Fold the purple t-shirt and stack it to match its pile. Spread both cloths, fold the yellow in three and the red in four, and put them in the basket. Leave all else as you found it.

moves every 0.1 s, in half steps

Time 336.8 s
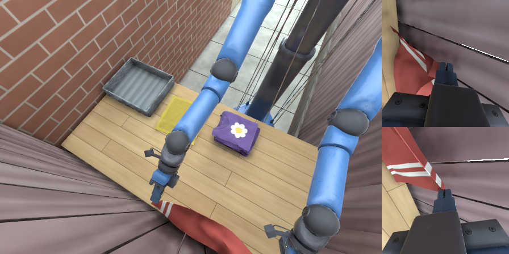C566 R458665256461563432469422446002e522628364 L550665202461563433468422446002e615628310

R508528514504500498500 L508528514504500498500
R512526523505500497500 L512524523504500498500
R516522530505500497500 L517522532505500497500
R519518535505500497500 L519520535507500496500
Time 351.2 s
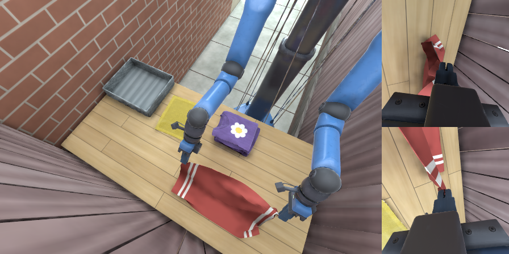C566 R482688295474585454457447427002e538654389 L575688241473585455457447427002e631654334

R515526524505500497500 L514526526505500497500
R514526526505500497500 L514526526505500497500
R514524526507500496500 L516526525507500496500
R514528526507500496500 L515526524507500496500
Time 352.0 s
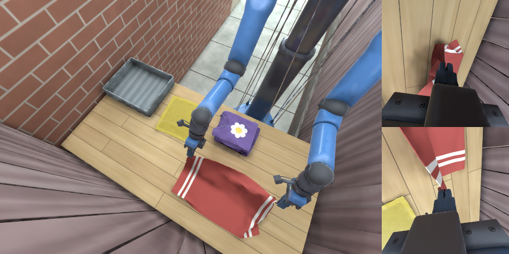C566 R488701305479590462455456422002e542658395 L581701251478590462455457422002e634658341

R515528524507500496500 L513530525507500496500
R515528524507500496500 L513530525507500496500
R512530523505500497500 L514528522505500497500
R512530523505500497500 L514528522505500497500
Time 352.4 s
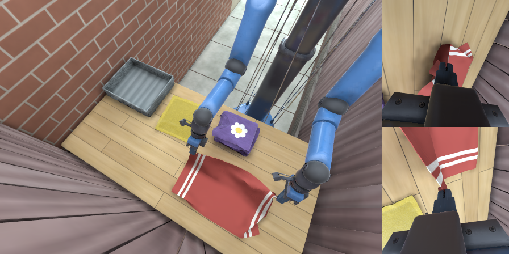C566 R491706310481592466454461420002e543659398 L583706256480592466454461421002e636660344

R513528525507500496500 L512530523507500496500
R513528520507500496500 L511528521507500496500
R511528517505500497500 L510528519505500497500
R509530518505500497500 L510530519505500497500
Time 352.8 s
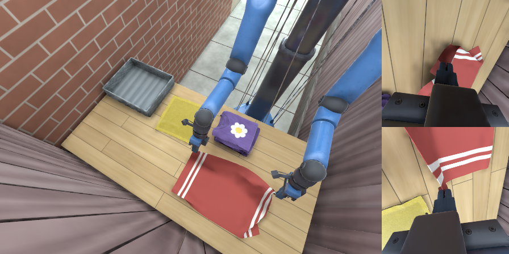C566 R494714315483594471453466418002e545660400 L586714261483594471453466419002e638661346

R510530519507500496500 L510530519507500496500
R510528519507500496500 L511528517507500496500
R509528518504500495500 L511528517505500497500
R509530518504500495500 L509530518505500497500
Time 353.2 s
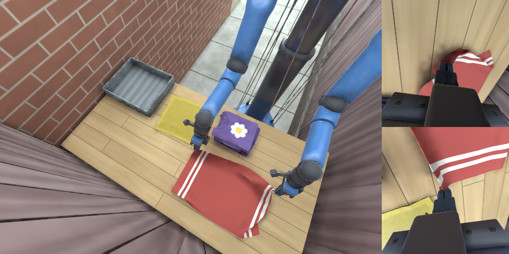C566 R496721319487596475452471417002e545661402 L589720265485596475452471417002e638661347

R509526518505500497500 L509528518507500496500
R506516511 L506516511
hold
hold
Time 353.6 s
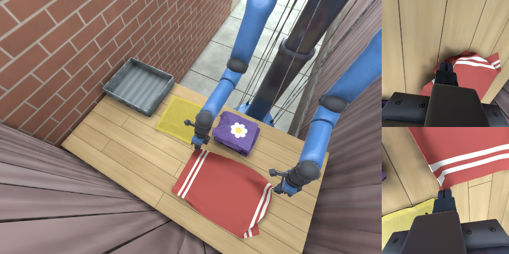C566 R497723320487596477452473417002e546661402 L589723266487597478451474417002e639661348

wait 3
R501496502 L501496502
R503480505 L504480507
R506464511 L507466510498500501500
R508458514498500501500 L508458511
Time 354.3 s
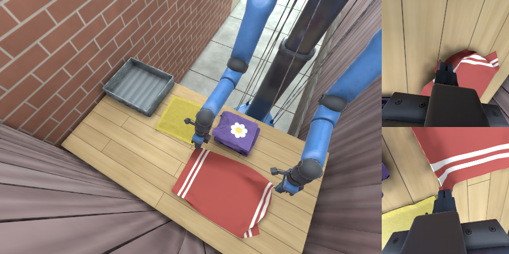C566 R498719321487596477452473417002e547662404 L590720267486596477451473417002e640662349

R508458514 L509456513498500501500
R505458513498500501500 L509456513498500501500
R505456513498500501500 L508458511498500501500
R505458513498500501500 L507458512498500501500
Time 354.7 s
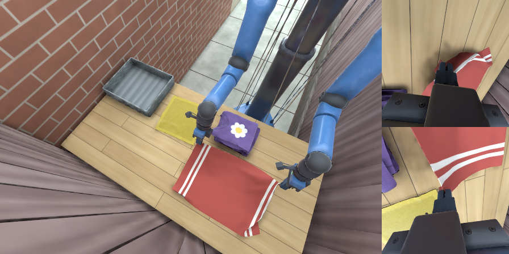C566 R499710325486596475452471417002e549663407 L592710270485596476452472417002e642663353

R507458512498500501500 L507458512498500501500
R506456511496500502500 L507456508496500502500
R504454507496500502500 L506456506496500502500
R504456507496500502500 L505456509496500502500
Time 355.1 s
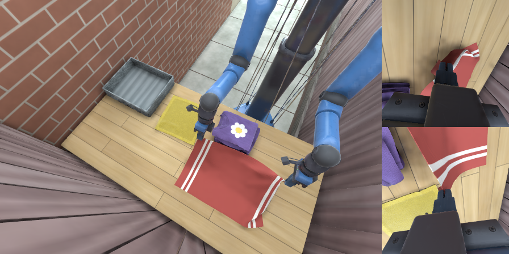C566 R500702327485595473452469418002e550664409 L593702272484595473452469418002e643664354

R504456507495500503500 L504456507495500503500
R504456507495500503500 L504454507495500503500
R504454507495500503500 L504454507496500502500
R504454507496500502500 L504454507496500502500
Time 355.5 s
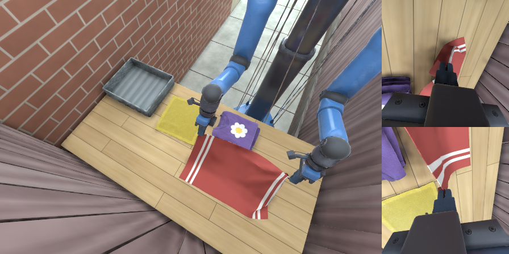C566 R501690328483593469453464419002e550664410 L594690274482594470453465419002e644664356

R504456507496500502500 L504454507495500503500
R504454507495500503500 L504456507495500503500
R504454507495500503500 L504456507495500503500
R504454507495500503500 L504454507495500503500
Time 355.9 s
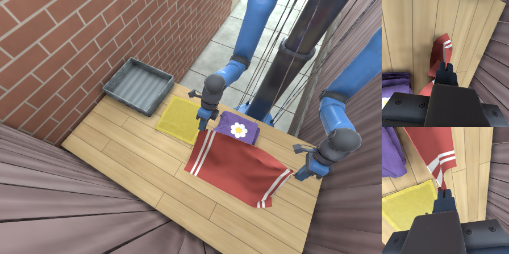C566 R502680330481592466454461420002e550664410 L595680276480592466454461421002e644664356

R504454507493500504500 L504454507493500504500
R504456507491500505500 L503454505493500504500
R504456507491500505500 L504454507493500504500
R504454507493500504500 L504454507491500505500
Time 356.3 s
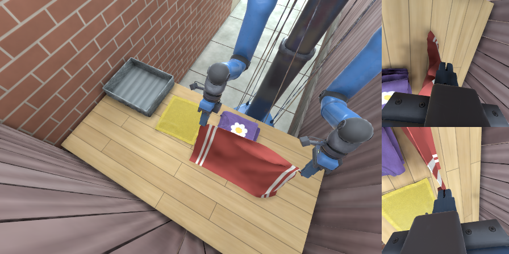C566 R503670331478589460455454423002e551664411 L596670277477589461455455423002e643664355

R503454505494500506500 L503456505491500505500
R501460502494500506500 L501460502494500506500
R499462498491500505500 L499462498494500506500
R498464496491500505500 L500464496491500505500
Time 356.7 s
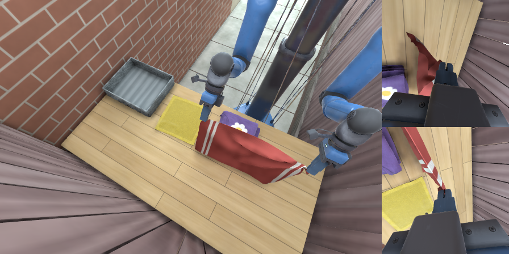C566 R503661332475586455457449426002e550664409 L596661277474586456457449426002e643664354

R498466496493500504500 L498466496491500505500
R499478498 L499478498
R500492500498500501500
hold
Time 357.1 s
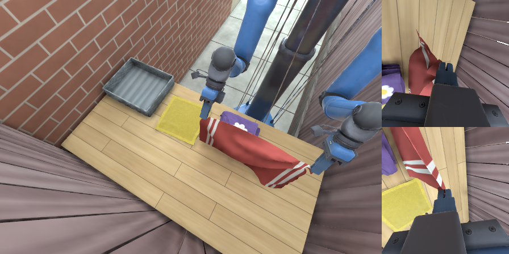C566 R503656332473584452458445427002e549663408 L596656277472584453458445428002e642663353

hold
hold
hold
hold
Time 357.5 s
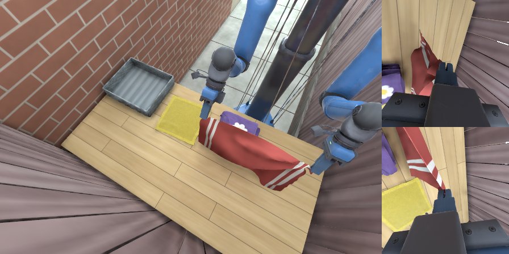C566 R503657331473584452458445428002e549663408 L596657277472584453458445428002e642663353

hold
hold
hold
hold
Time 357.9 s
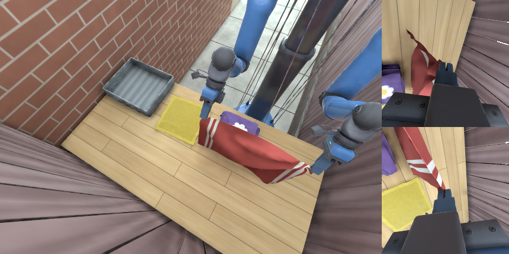C566 R503657331473584452458445427002e549663408 L596657277472584453458445428002e642663353

hold
hold
hold
hold
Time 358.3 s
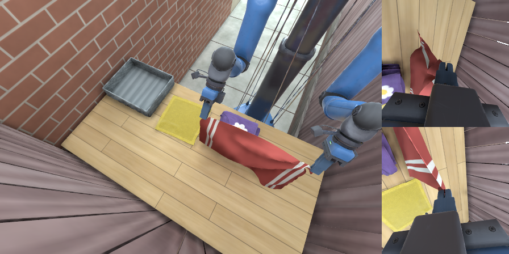C566 R503657331473584452458445427002e549663408 L596657277472584453458445428002e642663353

hold
hold
hold
hold
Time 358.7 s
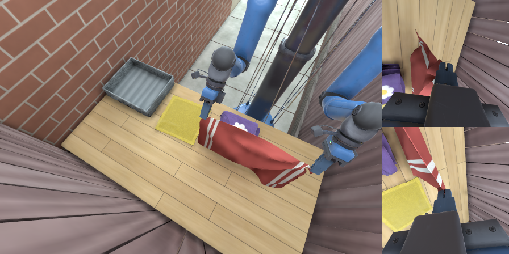C566 R503657331473584452458445428002e549663408 L596657277472584453458445428002e642663353

hold
hold
hold
hold
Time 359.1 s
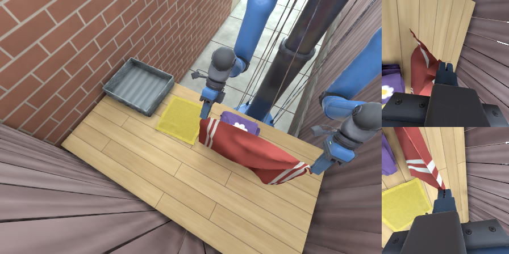C566 R503657331473584452458445428002e549663408 L596657277472584453458445428002e642663353

hold
hold
hold
hold
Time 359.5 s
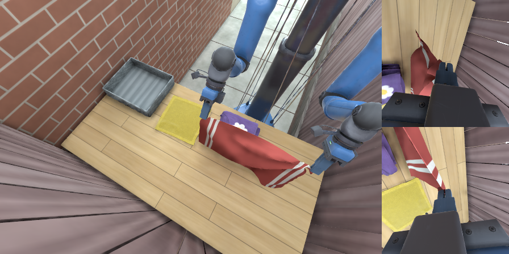C566 R503657331473584452458445428002e549663408 L596657277472584453458445428002e642663353

hold
hold
hold
hold
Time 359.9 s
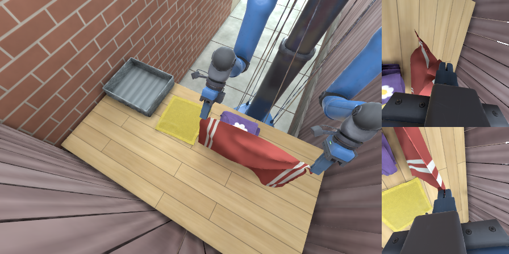C566 R503657331473584452458445428002e549663408 L596657277472584453458445428002e642663353

hold
hold
hold
hold
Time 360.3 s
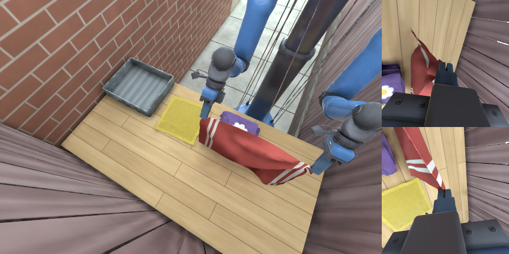C566 R503657331473584452458445428002e549663408 L596657277472584453458445428002e642663353

hold
hold
hold
hold
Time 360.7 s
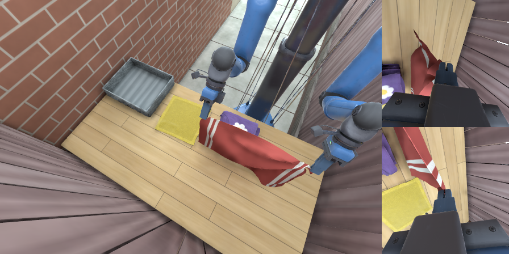C566 R503657331473584452458445428002e549663408 L596657277472584453458445428002e642663353

hold
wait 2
R497508495 L498508496
R494514489 L495516491
R494518489 L493518488
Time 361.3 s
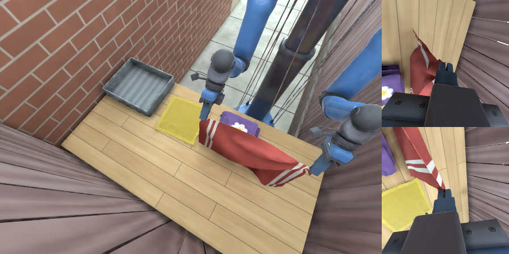C566 R502658330473584452458445427002e549663408 L596658276472584453458446428002e642663354

R493518488 L493516488
R491516484 L491516484
R487514480 L489516479
R486516478502500499500 L486516478
